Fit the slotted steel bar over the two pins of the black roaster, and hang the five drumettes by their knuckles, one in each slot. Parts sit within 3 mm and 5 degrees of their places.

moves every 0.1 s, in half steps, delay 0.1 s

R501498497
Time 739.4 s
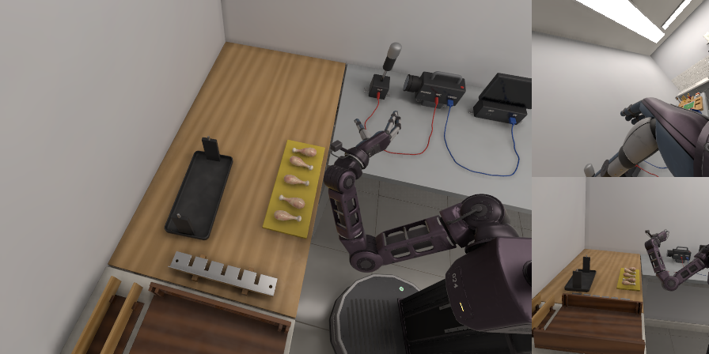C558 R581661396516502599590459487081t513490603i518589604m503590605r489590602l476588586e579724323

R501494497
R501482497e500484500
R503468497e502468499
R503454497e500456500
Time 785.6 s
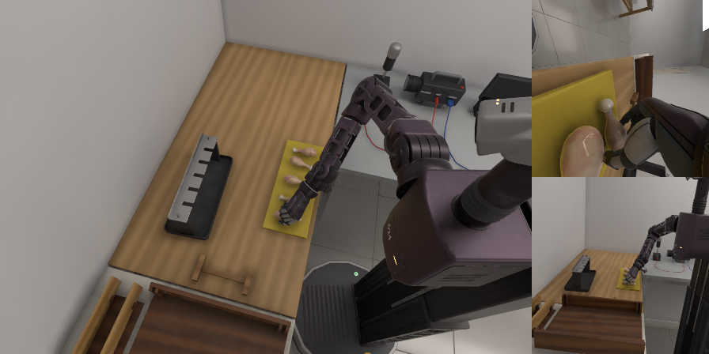C558 R521738360434574510484500401025t513514605i513565605m505537563r492534556l482533551e584664420

Rt500504500i500495500
Rt500504500i500495500
Rt500501500i499500500
Rt500504499i500496499m500500499r500500499l500500499
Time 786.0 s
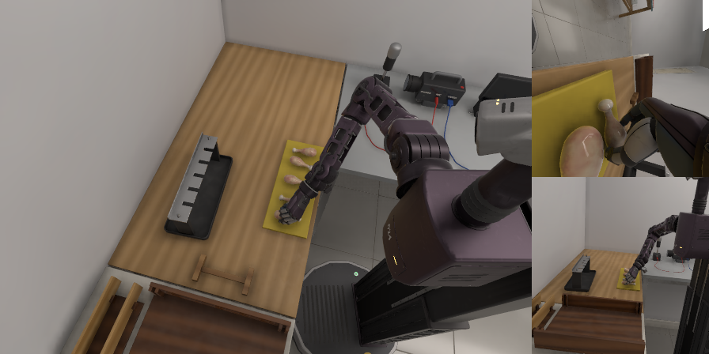C558 R521738360434574510484500401019t513517605i513561605m505537563r492534556l482533551e584664420

Rt501509498i501491498m500500497r500500497l501500498
hold
Rt500509498i501491498m500500497l501500498
Rm500500497r500500498l501500498
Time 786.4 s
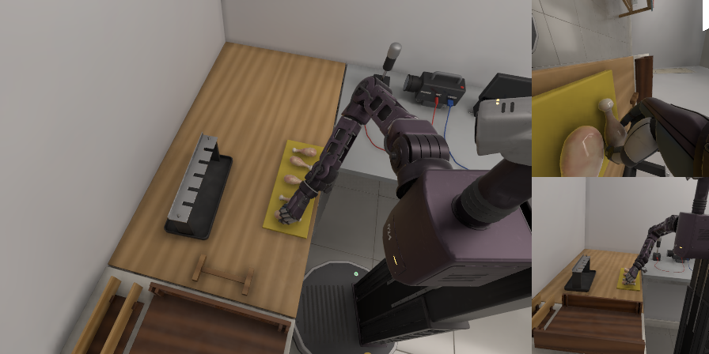C558 R521738360434574511484500401017t513519604i513560605m505537560r492534553l483533549e584664420

Rr500500498
Rm500500497r500500498l500500498
hold
R499494498m500500497r500500498l500500498
R499474498
R497450497497502499500
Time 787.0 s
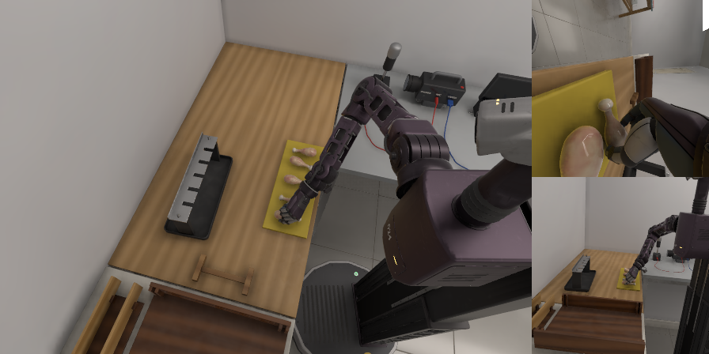C558 R521738360434574510484500401017t513519604i513560605m505537556r492533551l482533546e584663420

R491434493485508496500m500501498r500501498l500501498
R479428492471518493500
R461440486455530487500
R443458483445540483500
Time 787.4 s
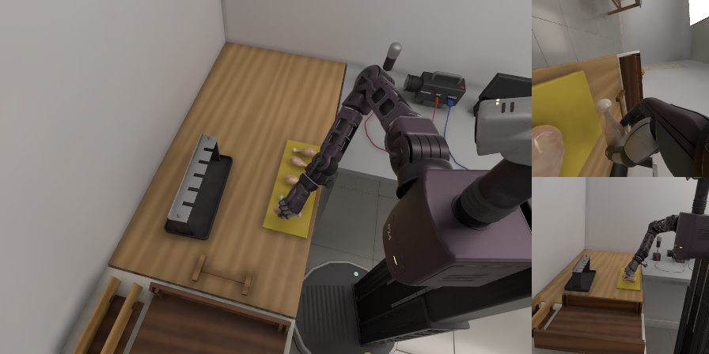C558 R519725359437577507477490403017t513519604i513560605m505538553r492534549l482534544e583655423

R435472486439546480500r500501499l500501499
R436478493439548480500
R443484499441550480500
R444488502444554481500
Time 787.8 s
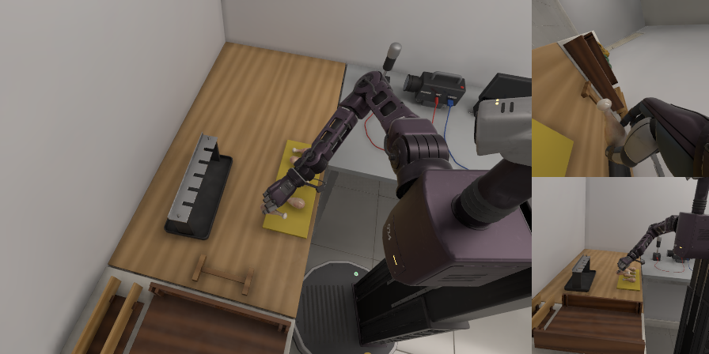C558 R507719357448585490446459426017t513519604i513560605m505538553r492535548l482534543e584662421

R445492504446556482500r499501499
R445494504446558482500e498560470
R445498504449560483500
R446500501452560484500
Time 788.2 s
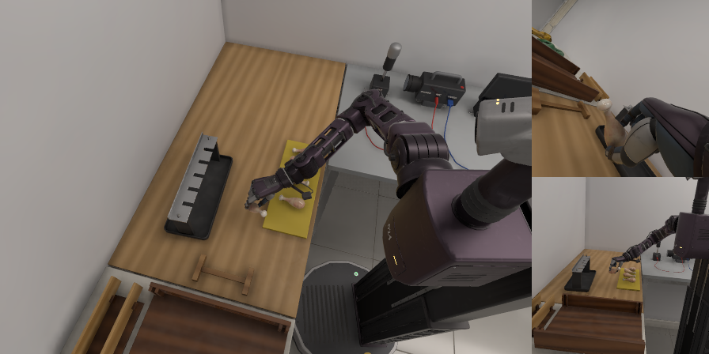C558 R496717358453585475419448475017t513519604i513560605m505538553r491536547l482535543e585674416

R447504499454560485500
R448506496455564487500
R447508493455566491500
R444512491456566493500e471588393
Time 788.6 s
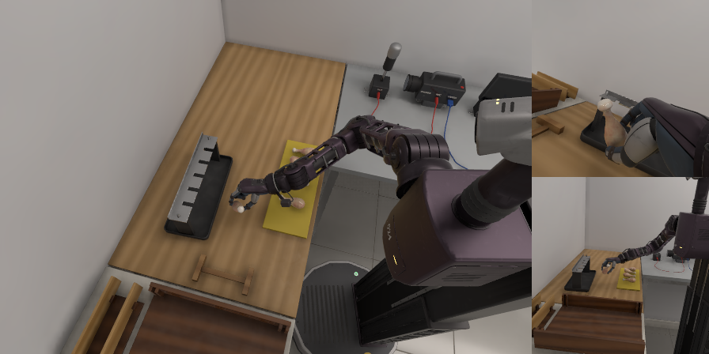C558 R485717358450580467414458529017t512519604i513560605m505538553r491536547l482535543e582690404

R442516488457566497500e463578379
R440518487459568500500e456566369
R434524487460566504500
R427526488462564508500
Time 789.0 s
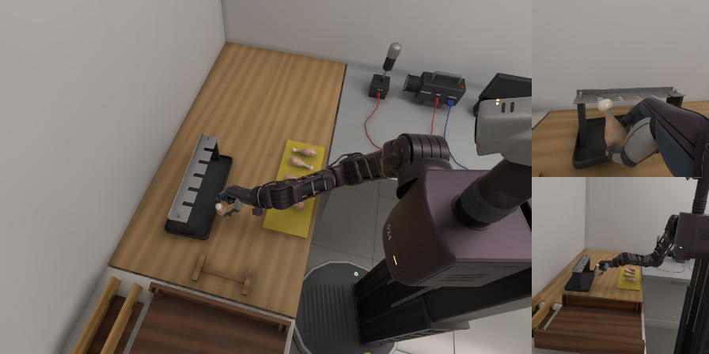C558 R472721356437571470439479577017t512519604i513560605m505538553r491536547l482535543e575707379

R435522491468550507500e438508407
R455516496481534506500e450494460
R477508503491518504500e471492489
hold
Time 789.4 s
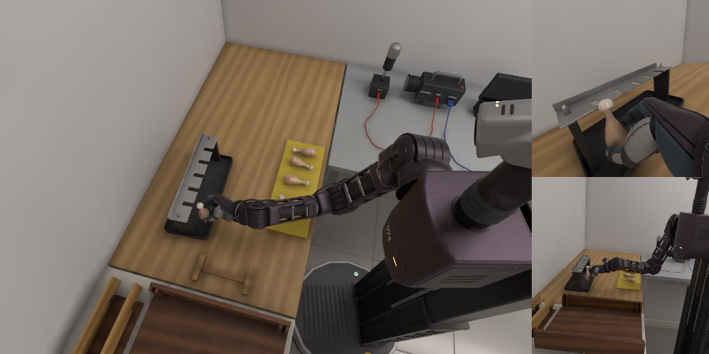C558 R459725355424562480472498596017t512519604i513560605m505538553r491536547l482535543e563710360

hold
hold
R500498496
hold
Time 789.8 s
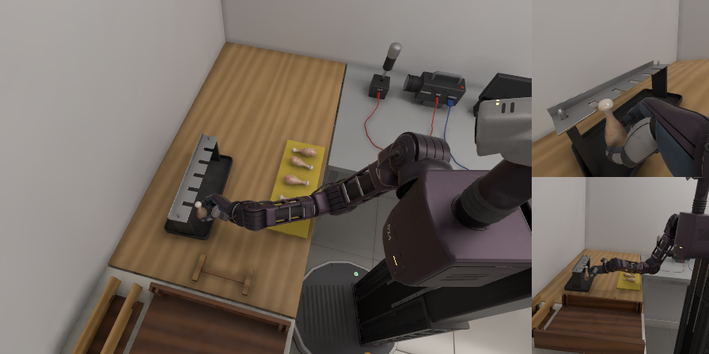C558 R458726356423561481475499597017t512519604i513560605m505538553r491536547l482535543e562710359

hold
hold
hold
R486498502501500502500e485494511
R469500505e469486518
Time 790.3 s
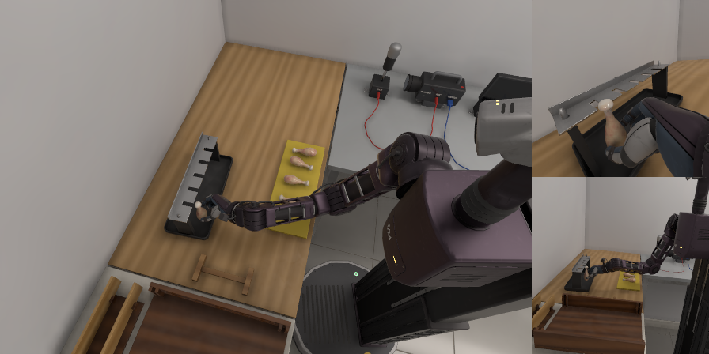C558 R457726356423561481475499597017t512519604i513560605m505538553r491536547l482535543e562710359

R464500507501500502500e464484513
R467500505e469486505
R473500503
R479500502
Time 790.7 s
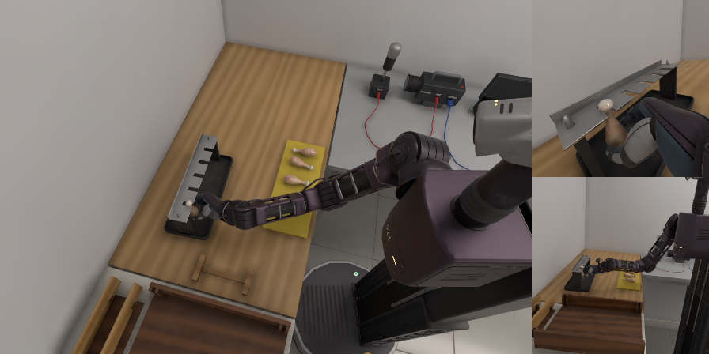C558 R450726357423561481475498597017t512519604i513560605m505538553r491536547l482535543e555707362

R490500502
hold
hold
hold
R501498497
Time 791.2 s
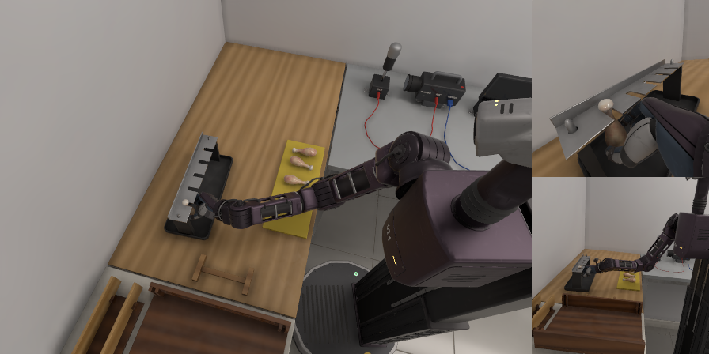C558 R448726358423561481475498597017t512519604i513560605m505538553r491536547l482535543e553706361

hold
R501500497500502500500
R502504499497502499500
R500504500t500504499i500496499
Rt500499500i500499500
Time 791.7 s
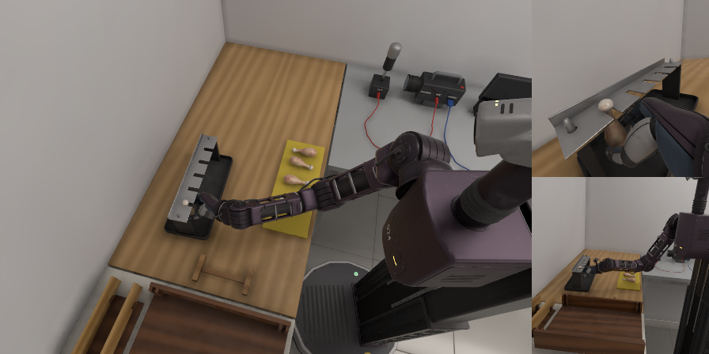C558 R448727358423561481476499597017t512519604i513560605m505538553r491536547l482535543e553706361

Rt500498500i500502500
Rt500498500i500503500
hold
Rt500499500
Rt500498500m500499503r500499503l500500502
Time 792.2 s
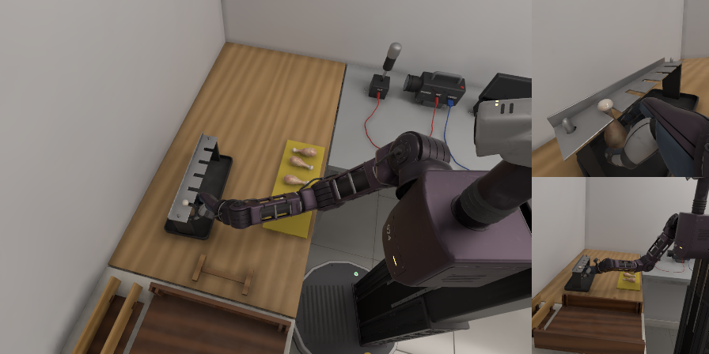C558 R448727358423561481476499597021t512516604i512562605m505538553r491536547l482535543e553706361

Ri500501500m500500505l500499503
Rm500500505r500498506l501498505
Rm500500505r500500504l500499503
Rm500499504r500500502l500500503
Rm500499504r500500502l500500502
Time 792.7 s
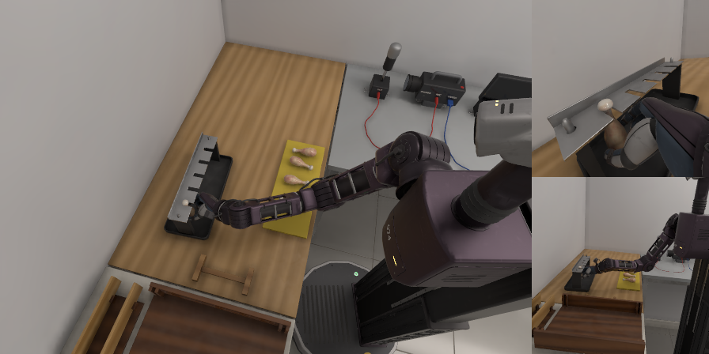C558 R448727358423561481476499597023t512515604i512563605m505537558r491534552l482533547e553706361

hold
hold
Rr500500502l501500501
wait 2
R528498505
R555500511t500495500i500505500
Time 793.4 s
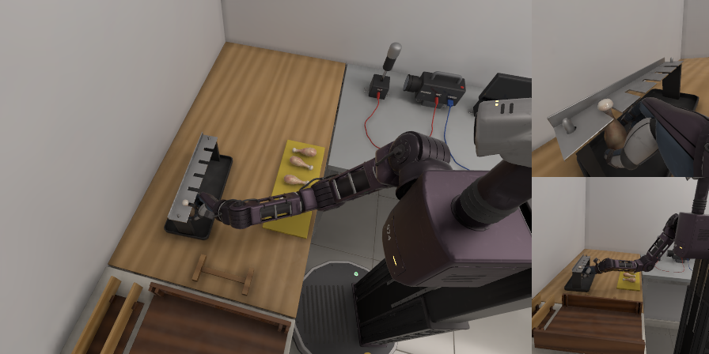C558 R448727358423561481476499597023t512515604i512564605m505536562r491534555l482533550e553706361

R573500517503492501500
R575496518506478504500e578508564
R580492518515456509500e593490604
R587488515521436513500e599464634
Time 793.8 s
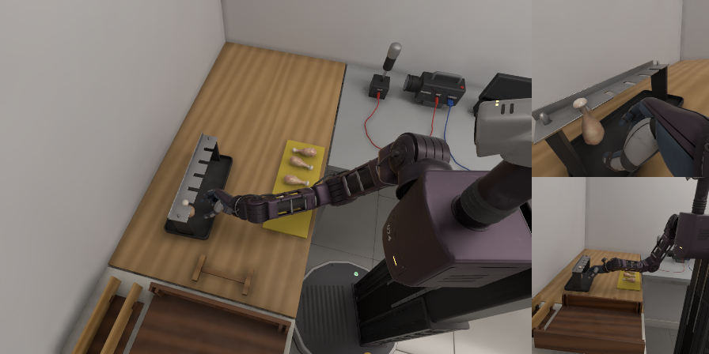C558 R461727361424560477469497595029t512510604i512568605m505536562r491534555l482533550e566709369

R584484512525426513500e586436644
R572480510529424511500e560412635
R562478512530424509500e535396622
R558476514532424508500e517384610
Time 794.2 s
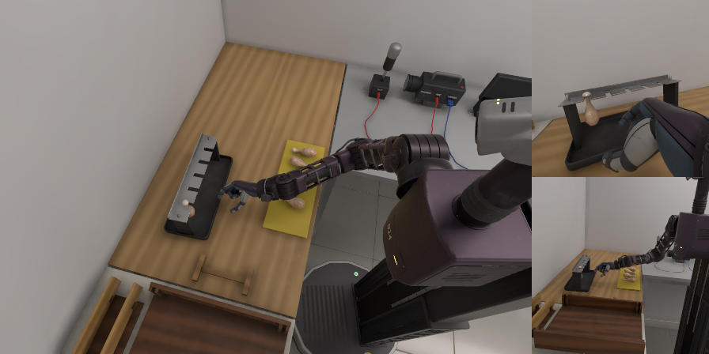C558 R478724364436561453429478567030t512510604i512568605m505536562r491534555l482533550e583697397

R555474516533426505500
R552472515535424505500
R550472515536426502500
R552474515537426499500
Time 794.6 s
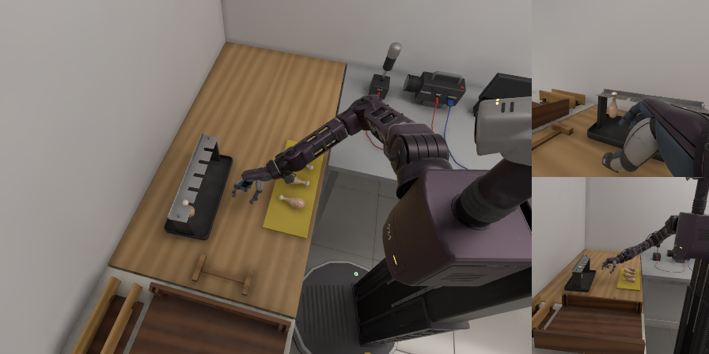C558 R491719366463572441408464514030t512510604i512568605m505536562r491534555l482533550e584673417

R558478512535426496500
R562484512536428493500
R568494510537428490500
R572504506536426487500
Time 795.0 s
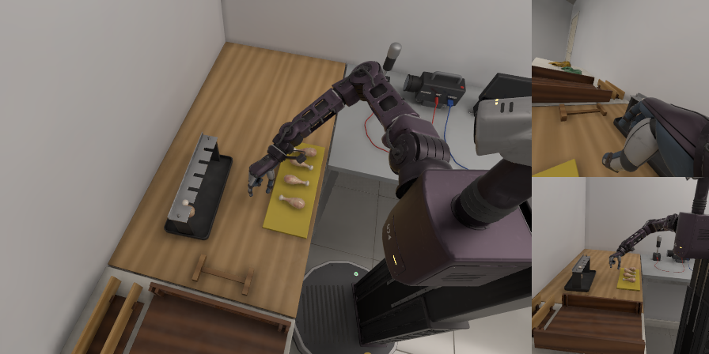C558 R504715369494586450415469457030t512510604i512568605m505536562r491534555l482533550e578652423

R581520502534428483500
R581534502530432483500
R553542501522448486500
R522544499515464489500
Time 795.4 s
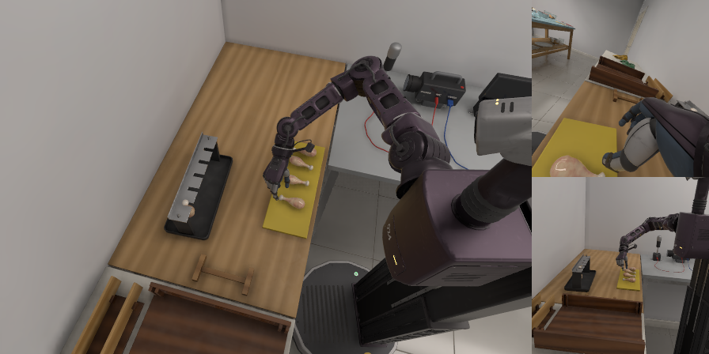C558 R522719371522594476446491416030t512510604i512568605m505536562r491534555l482533550e577650423

R503530497508482494500
hold
R499500498
hold
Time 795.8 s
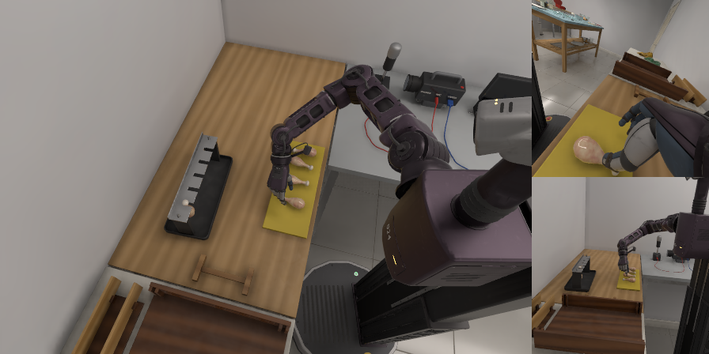C558 R525725371530594487461500408030t512510604i512568605m505536562r491534555l482533550e573655422

R502500499
R514510498
R532520497
R542528497
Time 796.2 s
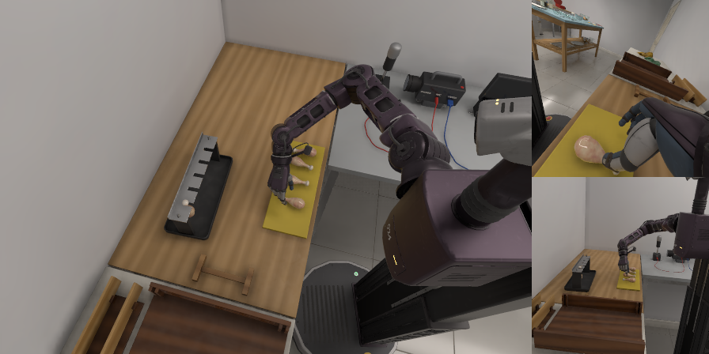C558 R526726371530594487461500408030t512510604i512568605m505536562r491534555l482533550e574655422

R544532496
R531534495
R516534497
R506530498
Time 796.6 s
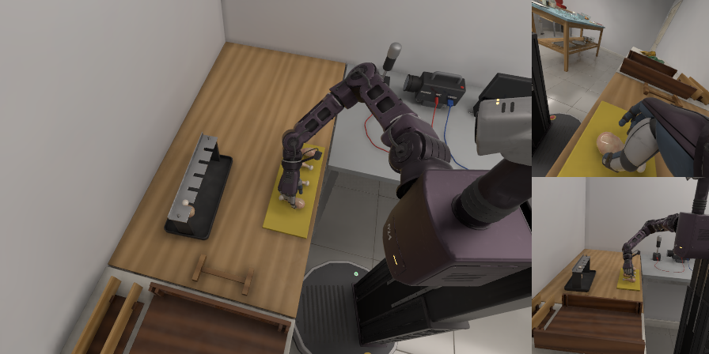C558 R534732371530594487461500408030t512510604i512568605m505536562r491534555l482533550e576654422

R501524497
R501512497
hold
hold
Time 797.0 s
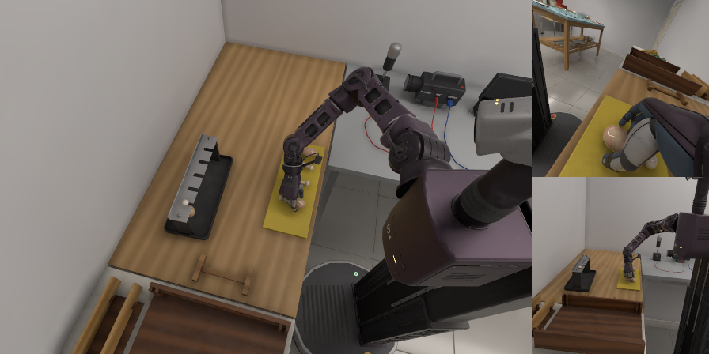C558 R535738371530594487461500408030t512510604i512568605m505536562r491534555l482533550e576657422

Rt500506500i500495500
hold
R499500498i500495500
Rt500504500i500495500
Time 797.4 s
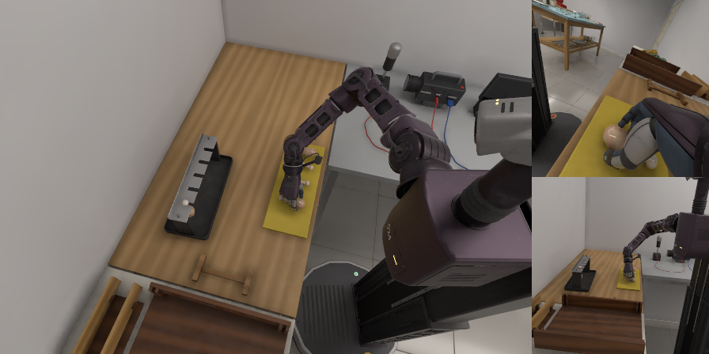C558 R535737371530594487461500408024t512514604i512564605m505536562r491534555l482533550e576657422

Rt500504500
Ri500496500
Rt501500500i501500500
Rt501504499i501495499m500500499r500500499
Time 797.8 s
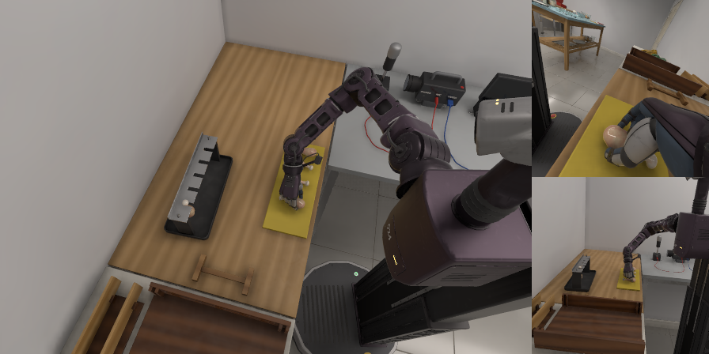C558 R535738371530594487461500408020t512517604i512561605m505536562r491534555l482533550e576657422

Rt501508499i501492499m500500497r500500497l500500498
hold
Rt500509499i500492499m500500497
Ri501491498m500500497r500500498l501500498
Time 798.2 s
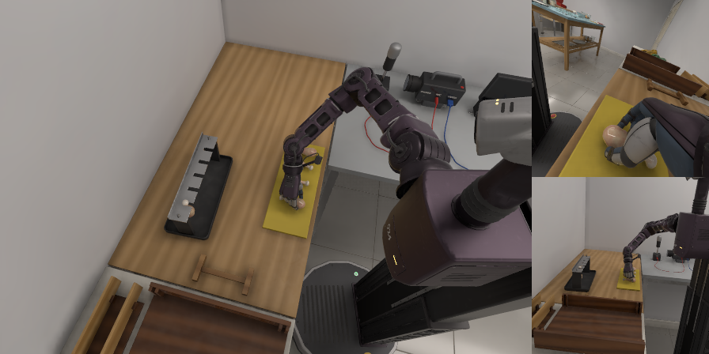C558 R535738371530594487461500408018t513518604i513560605m505536560r491534553l482533548e576657422

Rt500509498r500500498
Rm500500497r500500498l501501498
hold
R499500498m500500497r500500498l500500498
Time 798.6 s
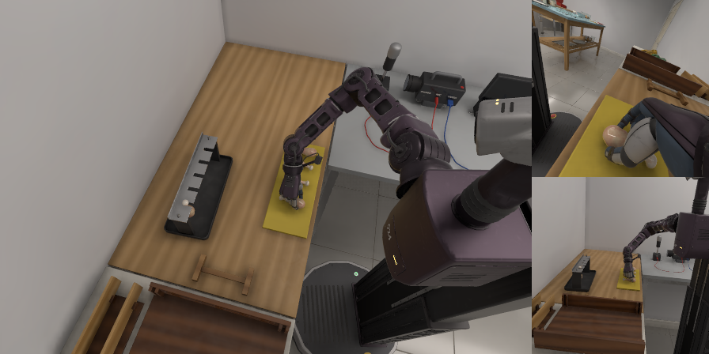C558 R535738371530594487461500408017t513518604i513560605m505537556r492534551l483534546e576657422

hold
hold
R499474498m500501499r500501498l500501499
R497450497501500502500
R495438498502498506500
